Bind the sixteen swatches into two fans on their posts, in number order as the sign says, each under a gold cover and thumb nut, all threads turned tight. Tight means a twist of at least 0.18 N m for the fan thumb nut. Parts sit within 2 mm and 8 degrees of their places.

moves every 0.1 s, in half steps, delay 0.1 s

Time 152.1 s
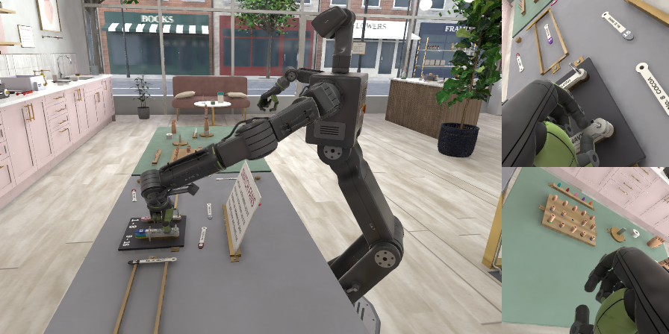C518 R526575690500600500402500520008t518530607i518563608m506543574r490541566l479539560e625537694 L444635480501600500515500401001t518466606i519443607m506456567r490459559l478460554e510554457

Lt500499500i500501500
L502498500t500501500i500499500
Lt500504501i500497500
Lt500505500i500495500
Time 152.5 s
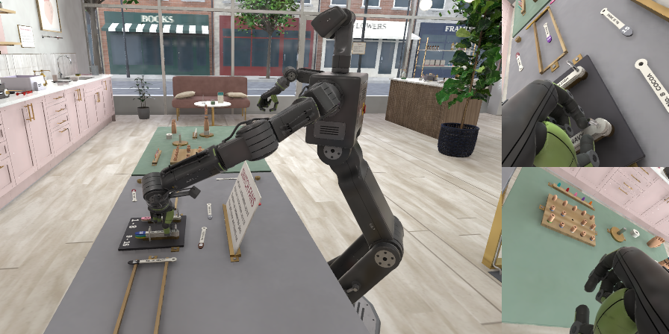C518 R526575690500600500402500520008t518530607i518563608m506543574r490541566l479539560e625537694 L444636480500600500515500401002t518466606i519442607m506456567r490459559l478460554e510554457

Lt500503500i499495500m500500503r500500502l500500502
Lm500500505r500500503l500500503
Lm500500505r500500503l500500503
Lm500500504
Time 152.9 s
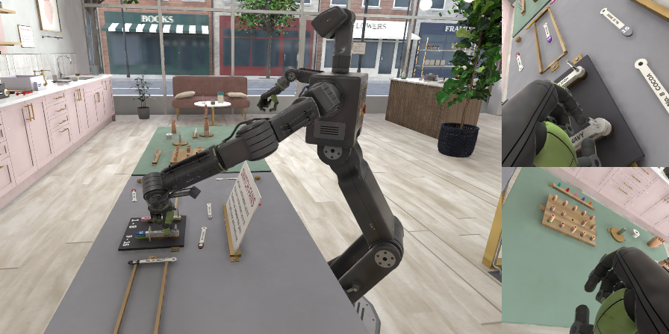C518 R526575690500600500402500520008t518530607i518563608m506543574r490541566l479539560e625537694 L444636480500600500515500401008t518470607i518437607m506457571r490459562l478460556e510554457

Lr500500502l500500502
Lr500500502
hold
Lr500501501
L502496500t500499500r500501501l501501501
L502490500r500501501
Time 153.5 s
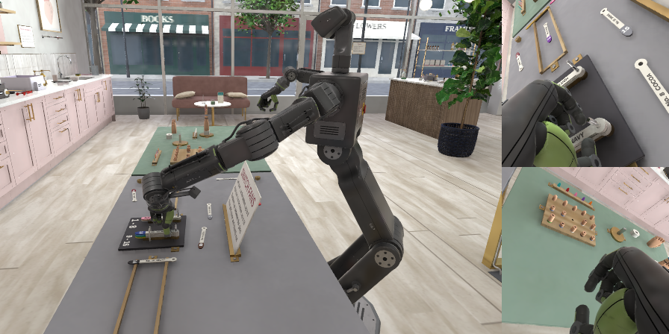C518 R526575690500600500402500520008t518530607i518563608m506543574r490541566l479539560e625537694 L444636480500600500515500401008t518470607i518437607m506457574r490459565l478460559e510554457

L502480500
L502464500
L502452504
L503450518
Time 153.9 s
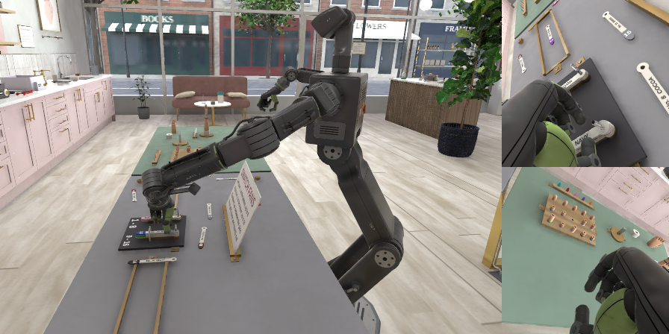C518 R526575690500600500402500520008t518530607i518563608m506543574r490541566l479539560e625537694 L444631480500600500515500401008t518469607i518437607m506457574r490460566l479461559e512551454

L505454536
L506468558
L505484580
L506496598
